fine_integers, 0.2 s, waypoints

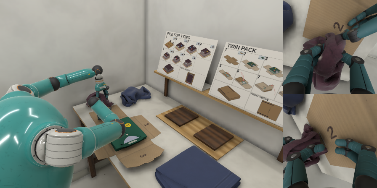R 519 260 27, 50 44 -74, -54 -50 -67, 24, tips 0 -21 130, 12 20 131, -12 20 130. L 567 316 84, 2 -8 -100, -99 -10 -2, 6, tips 0 15 144, 12 -7 145, -12 -9 146. Base. Camera -79 -715 757, 63 62 -47, 70 -72 -1
51937,25972,2738,-22341,9875,-3960,2377,0,-2105,12955,1152,2003,13090,-1151,1959,13037,56673,31610,8352,22965,-20746,1135,569,0,1495,14353,1152,-698,14537,-1151,-871,14589,0,0,0

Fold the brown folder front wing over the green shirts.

52008,26039,2552,-22306,9904,-4063,2460,0,-2161,12942,1151,2014,13102,-1151,2072,13069,56967,32455,8552,22975,-20741,1127,0,0,-803,13146,1152,1131,13578,-1152,1250,13474,30,24,1
